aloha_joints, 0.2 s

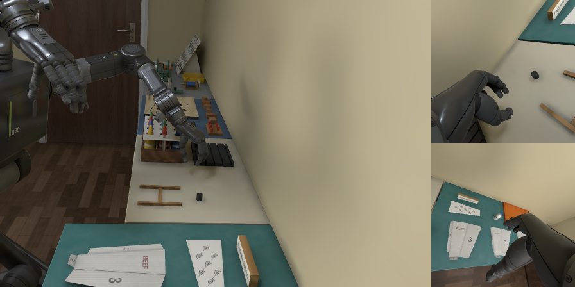R joints 144 62 -82 104 -85 108 -131, 401 -321 434, 0 0 -100, 99 -15 0, 96, tips 15 -12 123, 21 106 124, 4 106 125, -13 107 122, -28 104 102. L joints 116 50 -119 105 62 -48 62, 574 225 94, 5 0 -100, -99 12 -5, 29, tips 15 -25 124, 24 -69 126, 6 -68 125, -10 -41 66, -21 -39 59. Torso joints 211. Base. Camera 819 -1018 680, -12 92 -38, 98 17 10
[2.020, 0.877, -2.073, 1.825, 1.083, -0.843, 1.077, 0.30, 0.015, -0.025, 0.124, 0.024, -0.069, 0.126, 0.006, -0.068, 0.125, -0.010, -0.041, 0.066, -0.021, -0.039, 0.059, 2.510, 1.090, -1.440, 1.814, -1.489, 1.887, -2.290, 1.00, 0.015, -0.012, 0.123, 0.021, 0.106, 0.124, 0.004, 0.106, 0.125, -0.013, 0.107, 0.122, -0.028, 0.104, 0.102, 0.211, 0.000, 0.000, 0.000]

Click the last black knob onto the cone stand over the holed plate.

[1.940, 0.719, -2.034, 1.701, 1.071, -0.829, 1.114, 0.31, 0.015, -0.025, 0.124, 0.024, -0.069, 0.126, 0.006, -0.069, 0.125, -0.010, -0.041, 0.065, -0.021, -0.039, 0.060, 2.510, 1.091, -1.439, 1.814, -1.488, 1.887, -2.290, 1.00, 0.015, -0.012, 0.123, 0.021, 0.106, 0.124, 0.004, 0.106, 0.125, -0.013, 0.107, 0.122, -0.028, 0.104, 0.102, 0.211, 0.000, 0.000, 0.000]
